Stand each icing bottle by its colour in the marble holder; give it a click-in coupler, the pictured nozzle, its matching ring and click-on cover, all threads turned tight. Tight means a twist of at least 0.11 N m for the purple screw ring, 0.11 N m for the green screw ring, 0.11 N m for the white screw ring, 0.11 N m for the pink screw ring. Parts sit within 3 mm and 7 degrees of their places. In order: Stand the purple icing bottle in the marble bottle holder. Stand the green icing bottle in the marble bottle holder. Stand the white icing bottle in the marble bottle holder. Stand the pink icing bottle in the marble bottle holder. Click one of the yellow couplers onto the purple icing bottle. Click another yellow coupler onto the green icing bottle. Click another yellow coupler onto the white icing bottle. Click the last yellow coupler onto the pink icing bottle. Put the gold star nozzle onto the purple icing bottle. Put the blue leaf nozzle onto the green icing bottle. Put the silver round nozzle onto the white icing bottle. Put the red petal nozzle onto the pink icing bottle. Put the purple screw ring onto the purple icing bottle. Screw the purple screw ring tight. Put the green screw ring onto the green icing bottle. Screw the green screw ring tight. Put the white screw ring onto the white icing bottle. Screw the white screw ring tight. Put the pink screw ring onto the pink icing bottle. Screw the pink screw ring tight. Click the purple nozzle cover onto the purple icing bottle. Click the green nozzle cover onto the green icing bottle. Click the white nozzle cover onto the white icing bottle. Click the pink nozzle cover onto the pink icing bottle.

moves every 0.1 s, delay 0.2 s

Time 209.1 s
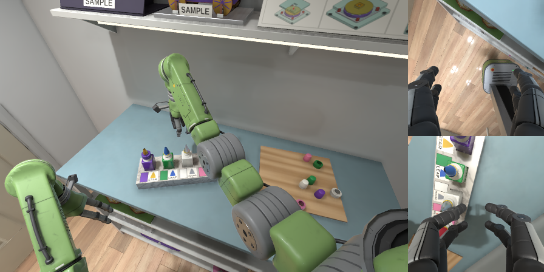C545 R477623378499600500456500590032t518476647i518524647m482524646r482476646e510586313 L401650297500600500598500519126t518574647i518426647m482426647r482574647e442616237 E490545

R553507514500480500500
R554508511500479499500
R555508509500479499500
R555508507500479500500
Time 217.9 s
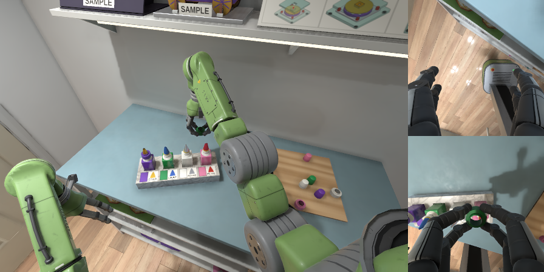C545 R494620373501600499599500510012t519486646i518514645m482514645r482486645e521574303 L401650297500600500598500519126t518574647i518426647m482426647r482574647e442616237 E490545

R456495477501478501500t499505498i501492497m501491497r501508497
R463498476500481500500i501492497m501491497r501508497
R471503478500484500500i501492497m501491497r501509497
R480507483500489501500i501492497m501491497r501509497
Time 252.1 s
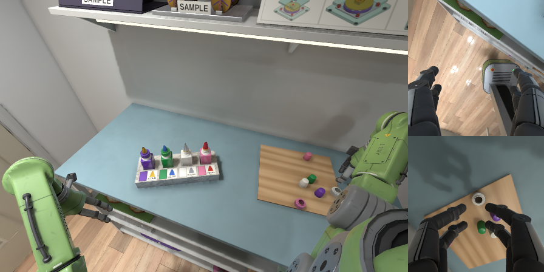C545 R630643333499600500438500421032t518476646i518524646m482524646r482476647e577589278 L401648297500600500598500519126t518574647i518426647m482426647r482574647e441614238 E490545

R500511499500500500500
hold
R499499499
hold
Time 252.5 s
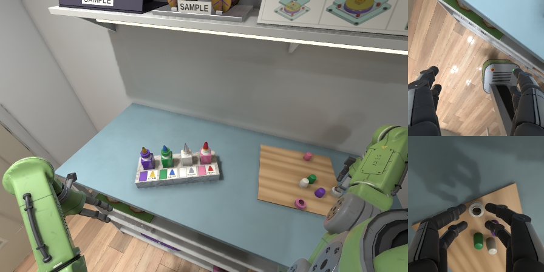C545 R631651331500600500441500419032t518476646i518524646m482524646r482476647e577593276 L401649297500600500598500519126t518574647i518426647m482426647r482574647e441614238 E490545

hold
R498503499
R495510499e497513499 Le500499500
R495516499e497520499 Le500498500
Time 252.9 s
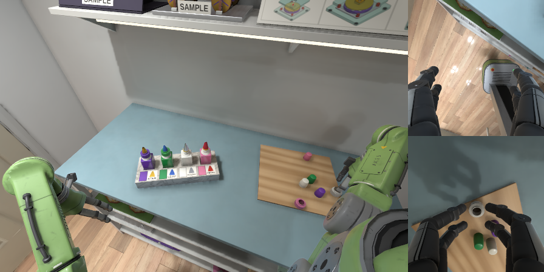C545 R631651331500600500441500419032t518476646i518524646m482524646r482476647e577593276 L401648297500600500598500519126t518574647i518426647m482426647r482574647e441614238 E490545

R497519498e498521499
R499517499e499515499 Le500499501
R500514499
R500507499
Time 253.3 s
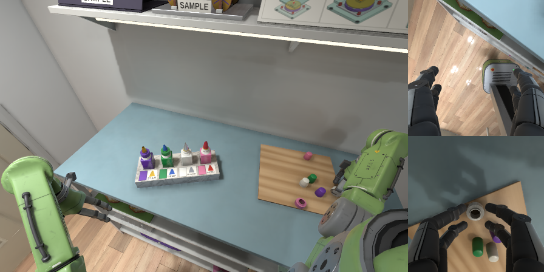C545 R630656331500600500441500419032t518476646i518524646m482524646r482476647e576599276 L401648297500600500598500519126t518574647i518426647m482426647r482574647e441613238 E490545

hold
hold
hold
hold
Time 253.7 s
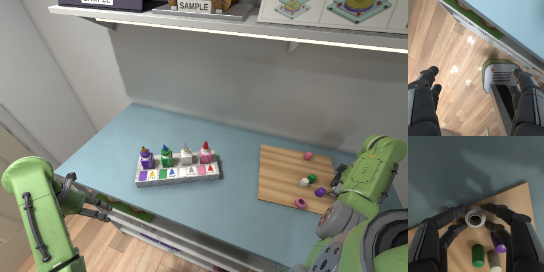C545 R630661331500600500441500419032t518476646i518524646m482524646r482476647e576602275 L401648297500600500598500519126t518574647i518426647m482426647r482574647e441613238 E490545

R499499499
R498499499
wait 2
Rr500502499
Rt500506500i500494500m500494500r500507499
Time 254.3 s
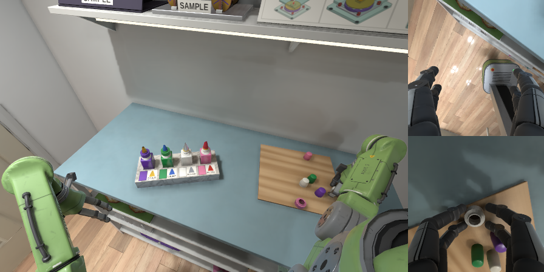C545 R629661331500600500441500419032t518476646i518524646m482524646r482476647e576602275 L401648297500600500598500519126t518574647i518426647m482426647r482574647e441613238 E490545

Rt500511500i500489500m500489500r500511500
Rt500503500i500495499m500495499r500505499
Rt500500501i500499500m500499500r500500501
R499499499t500499500i500500501m500501500r500500501
Rt500505499i500494499m500494499r500507499
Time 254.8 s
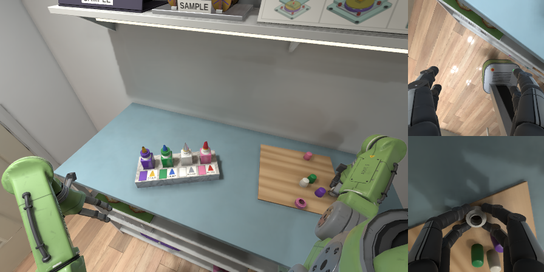C545 R629661331500600500441500419019t518483646i518517646m482517646r482483646e576602275 L401648297500600500598500519126t518574647i518426647m482426647r482574647e441613238 E490545

Rt500510497i500487496m500487496r500514495
Rt500512496i500483493m500483494r500517493
hold
hold
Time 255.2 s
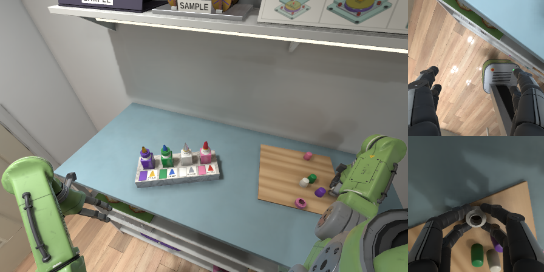C545 R629661331500600500441500419014t518485646i518515646m482515646r482486646e576602275 L401648297500600500598500519126t518574647i518426647m482426647r482574647e441613238 E490545

R499492501500499499500
R499482503e501498503
R498476514500494500500e505493511
R496476528500488500500e508488521
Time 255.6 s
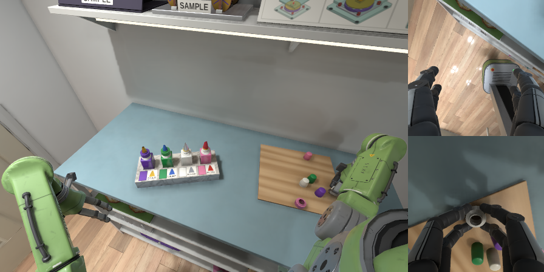C545 R629659331500600500442500419013t519486646i518514646m482514646r482486646e576602275 L401648297500600500598500519126t518574647i518426647m482426647r482574647e441613238 E490545

R489480540500483500500e506489527
R482484546500479500500e502490530
R472485544501477500500
R463485538501476500500
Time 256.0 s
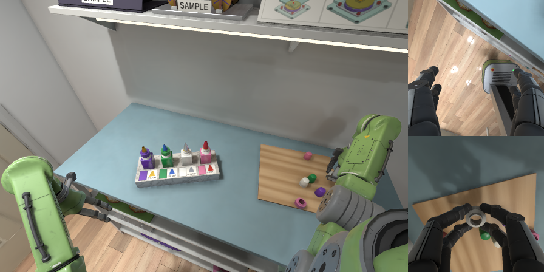C545 R626650345500600499459500409013t519486646i518514646m482514646r482486646e578598283 L401648297500600500598500519126t518574647i518426647m482426647r482574647e441613238 E490545

R456486531501475500500
R453485527501475500500
R451486524501475500500
R451486522500475500500
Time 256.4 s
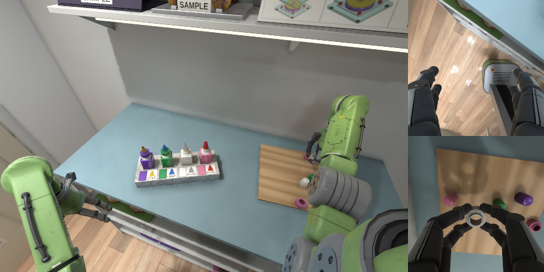C545 R610644360500600500494500400013t519486646i518514646m482514646r482486646e574593293 L401647297500600500598500519126t518574647i518426647m482426647r482574647e441613237 E490545

R450486520500474500500
R449485518500474500500
R447486515500473501500
R447486512501473501500
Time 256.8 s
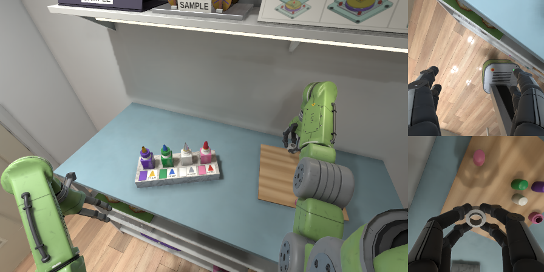C545 R588638370501600500532500405013t519486646i518514646m482514646r482486646e565589297 L401647297500600500598500519126t518574647i518426647m482426647r482574647e441613237 E490545

R446486510501473501500
R446486508500474500500
R446486505500474500500
R446486503500474501500
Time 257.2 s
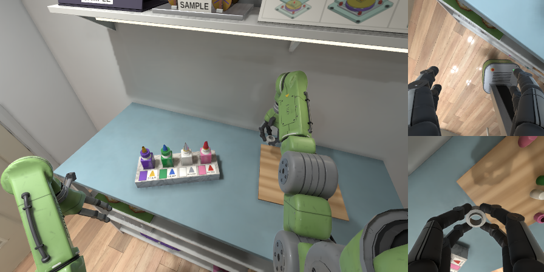C545 R565633375500600501567500426012t519486646i518514646m482514646r482486646e555584299 L401647297500600500598500519126t518574647i518426647m482426647r482574647e442613237 E490545

R446486501500473501500
R446486499500473501500t499510496i501487495
R446486496500474501500
R446486493500474500500
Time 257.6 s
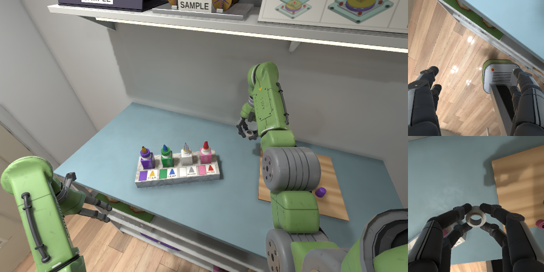C545 R542627376500600501591500458012t519486646i518514646m482514646r482486646e546581300 L401648297500600500598500519126t518574647i518426647m482426647r482574647e442613237 E490545

R446486491500475500500
R447487489500475501500
R448488486500475501500
R448489484500475501500
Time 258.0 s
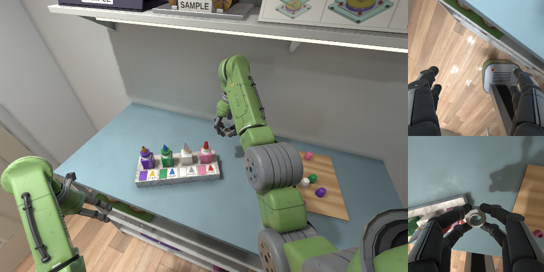C545 R521622374501600500600500490012t519486646i518514646m482514646r482486646e536578300 L401648297500600500598500519126t518574647i518426647m482426647r482574647e442613237 E490545

R449493482500476500500
R451497481500477500500
R456500482500480501500
R463501485500484501500i501487495m501486494r501513495
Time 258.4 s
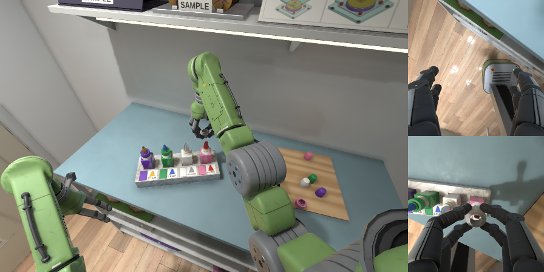C545 R496618366500600501595499531012t519486646i518514646m482514646r482486646e526577298 L401648297500600500598500519126t518574647i518426647m482426647r482574647e442613237 E490545

R474504490500489501500
R483507493500493501500
R492507496500496500500
hold
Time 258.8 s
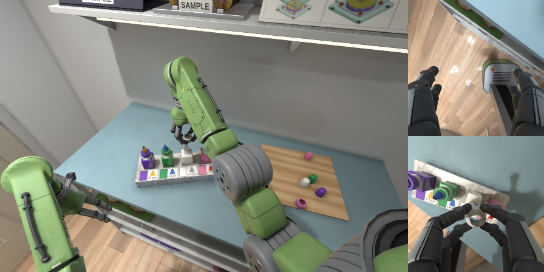C545 R481619361500600500586500551012t519486646i518514646m482514645r482486646e519577296 L401648297500600500598500519126t518574647i518426647m482426647r482574647e442613238 E490545

R501499499500500501500
hold
hold
R502501499500500500500
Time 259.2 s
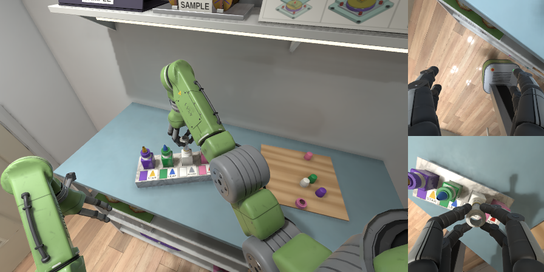C545 R480621360499600500585500553012t519486646i518514646m482514645r482486646e517578295 L401648297500600500598500519126t518574647i518426647m482426647r482574647e442613237 E490545

R503504498
R503511498
R502517499
R501518499
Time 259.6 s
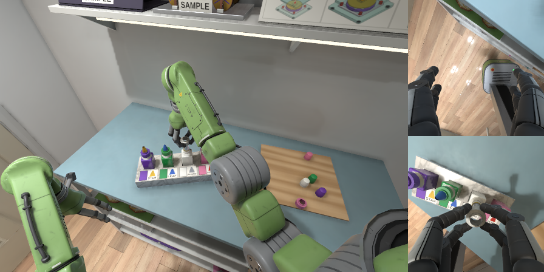C545 R480621360500600500585500553012t519486646i518514646m482514645r482486646e518579295 L401648297500600500598500519126t518574647i518426647m482426647r482574647e442613237 E490545

R501515499
R501513498
R501511499
R501506499500515500500
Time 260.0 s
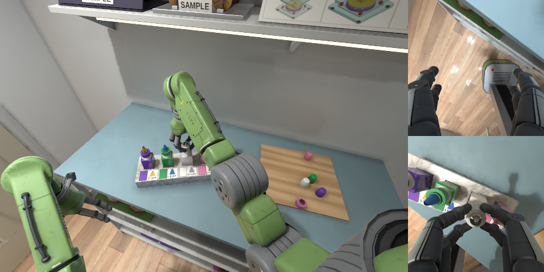C545 R480629360500600500585500553012t519486646i518514646m482514645r482486646e518584295 L401648297500600500598500519126t518574647i518426647m482426647r482574647e442613237 E490545

R501502499500537500500
R501501499500550500500
R501501499500552500500
R501501498500553500500
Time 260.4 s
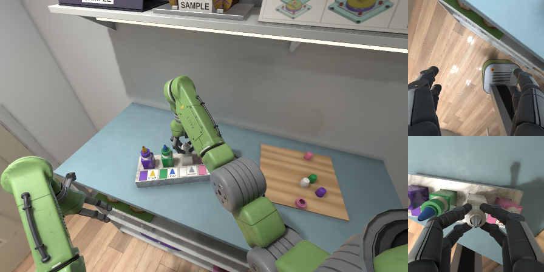C545 R480632360500600500598500521012t519486646i518514646m482514645r482486646e518588295 L401648297500600500598500519126t518574647i518426647m482426647r482574647e442613238 E490545

R501501498500553500500t499510495i501487495m501487494r501513495e499504502
R501501499499553500500i501487495m501487494r501513495e499498501
R501501499500553500500i501487495m501487494r501513495
R501501498500553500500i501487495m501487494r501513495e499502501
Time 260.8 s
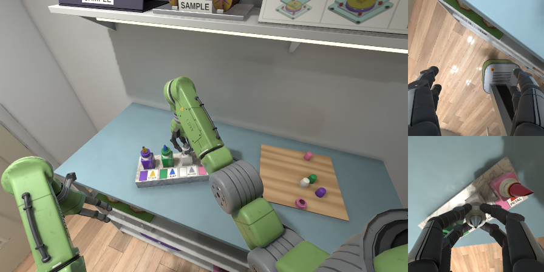C545 R480632360500600500584500446012t519486646i518514646m482513645r482486646e518592295 L401648297500600500598500519126t518574647i518426647m482426647r482574647e442613238 E490545

R501501498500553500500i501487495m501487494r501513495e500499500
R501501499500553500500i501487495m501487495r501513495e499499501
R500501499500553500500i501487495m501487495r501513495e499500502
R500500499500553500500i501487495m501487495r501513495
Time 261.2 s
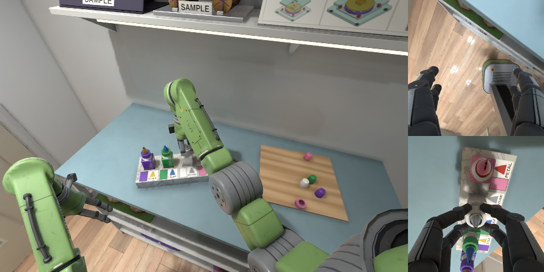C545 R480633360500600501521501402012t518486645i518514646m482513645r482486646e517592296 L401649297500600500598500519126t518574647i518426647m482426647r482574647e442614238 E490545

R500501499500553500500i501487495m501487494r501513495e499501502
R501501499500553500500i501487495m501487494r501513495e500499501
R501500499500553501500i501487495m501487494r501513495e500500502
R501500499500553501500i501487495m501487495r501513495e500501503
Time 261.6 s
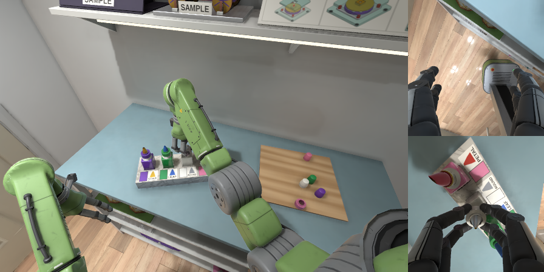C545 R480634360500600501445501416012t518486645i518514646m482514645r482486646e517593296 L401649297500600500598500519126t518574647i518426647m482426647r482574647e442614237 E490545

R500500499500553500500i501487495m501487495r501513495e499499501
R500501499500553500500i501487495m501487495r501513495e499498501
R501501499500553500500i502487495m501487494r502513495e500499501
R501501499500553500500i502487495m501487494r502512495e500501501
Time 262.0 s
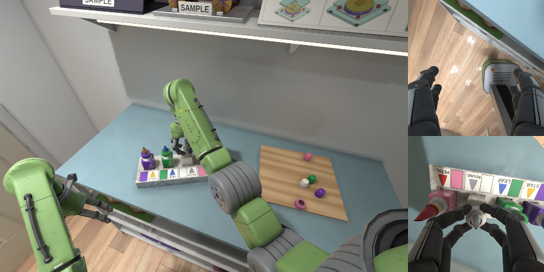C545 R480634360501600500402501480012t518486645i518514646m482514645r482486646e517593296 L401649297500600500598500519126t518574647i518426647m482426647r482574647e442614237 E490545

R501501499500553501500i502487495m502487494r502512495e500502502
R501500499500553501500i502487495m502487495r502512495e500501501
R501500499500553500500i502487496m502487495r502512496e500500501
R501501499500553500500i502487496m502487495r502512496e500501501
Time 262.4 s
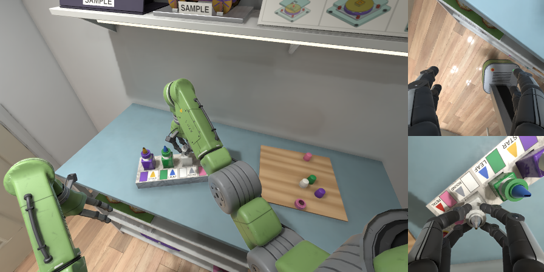C545 R480634360500600500417500555012t518486645i518514646m482514645r482486646e517593296 L401649297500600500598500519126t518574647i518426647m482426647r482574647e442614238 E490545

R501501499500553500500i502487496m502487495r502512496e500502501
R502501499500553500500i502487495m502487495r502513496
R502501500500552500500i502487495m502486495r502513496
R501501500500537500500i502487495m502486495r502513495
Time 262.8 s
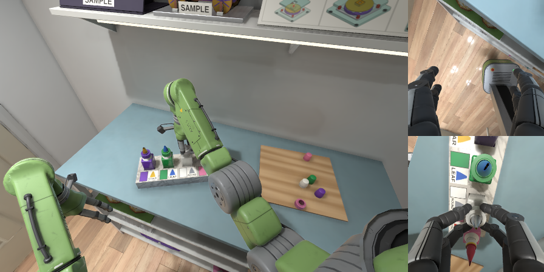C545 R480634360500600500480500598012t518486645i518514646m482514645r482486646e517593296 L401649297500600500598500519126t518574647i518426647m482426647r482574647e442614238 E490545

R501500499500517500500i502487495m502487495r502513495
Ri502487495m502487494r502513495
Ri502487495m502487494r502513495
Rt499509496i502489495m502488495r502511495
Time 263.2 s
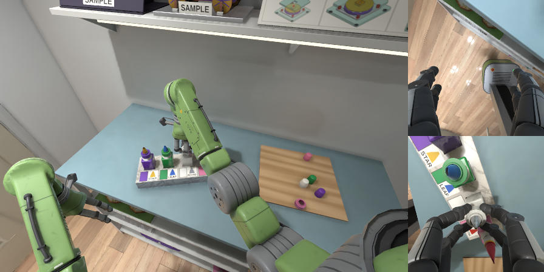C545 R480634360500600499524500597012t518486645i518514646m482514645r482486646e517596297 L401649297500600500598500519126t518574647i518426647m482426647r482574647e442614238 E490545

Rt500504498i501495498m501494498r501505498
Rt500499500i500500501m500500501r500500501
Rt500499500i500501500m500501500r500499500
Rt500499500i500502500m500502500r500499500
Rt500498500i500502500m500502500r500498500
Rt500496500i500504500m500504500r500496500
Rt500494500i500506500m500507500r500493500
Rr500493500
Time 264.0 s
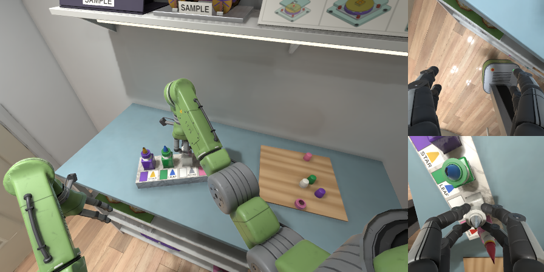C545 R480634360500600499524501597017t519484646i518517646m482516646r482484646e517596297 L401649297500600500598500519126t518574647i518426647m482426647r482574647e442614238 E490545

R501499499t500497501m500504501r500496501
Rr500499500
R501499499500484500500
R501499499500462500500
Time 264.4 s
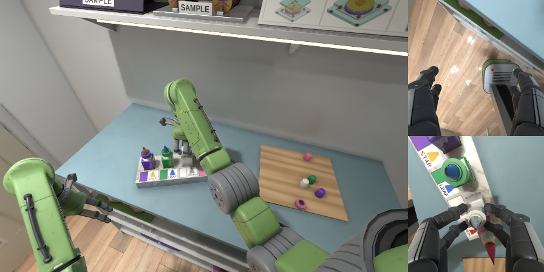C545 R480634360500600499524501597028t519478646i518522646m482522646r482477647e517596297 L401649297500600500598500519126t518574647i518426647m482426647r482574647e442614237 E490545

R501499499500450501500
R501499499500447501500
R501499499500447500500
R501499499500447500500
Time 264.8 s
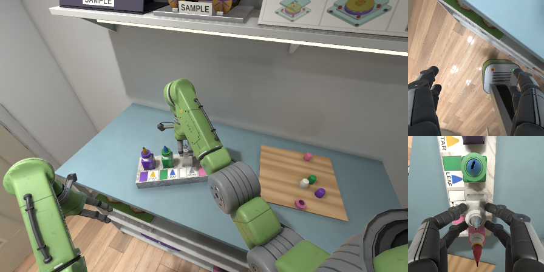C545 R480634360500600499488501599029t519477647i518523646m482523647r482478646e517594296 L401649297500600500598500519126t518574647i518426647m482426647r482574647e442614237 E490545

R501499498500447500500
R501499498500446500500
R501499499500447500500e500499500
R501499499500447500500e499503501
